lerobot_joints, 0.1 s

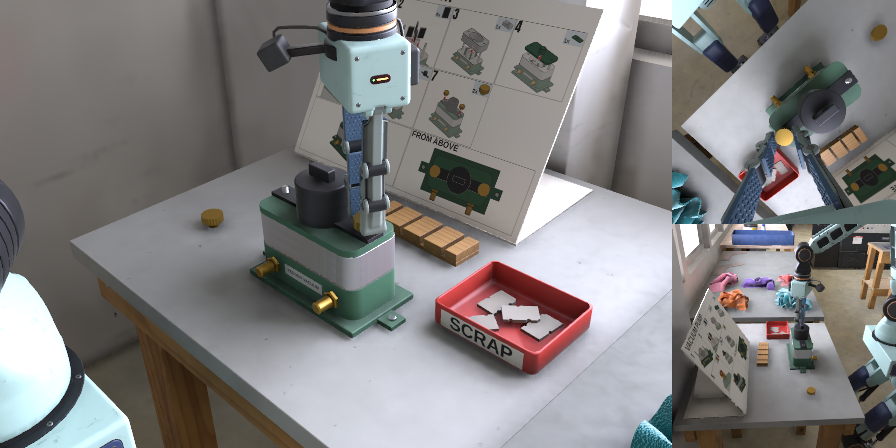R joints 36 8 28 118 -5 56 -159, 409 -64 136, -1 0 -100, 44 90 0, 29. Torso joints 280. Camera -55 -538 513, 57 64 -51, 73 -68 -5
{"j1.pos": 35.6, "j2.pos": 8.0, "j3.pos": 28.0, "j4.pos": 117.6, "j5.pos": -4.6, "j6.pos": 55.8, "j7.pos": -159.2, "grip.pos": 21, "t1.pos": 279.7}

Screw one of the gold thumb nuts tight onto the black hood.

{"j1.pos": 33.3, "j2.pos": 7.8, "j3.pos": 25.4, "j4.pos": 117.6, "j5.pos": -3.8, "j6.pos": 55.6, "j7.pos": -136.5, "grip.pos": 13, "t1.pos": 279.7}
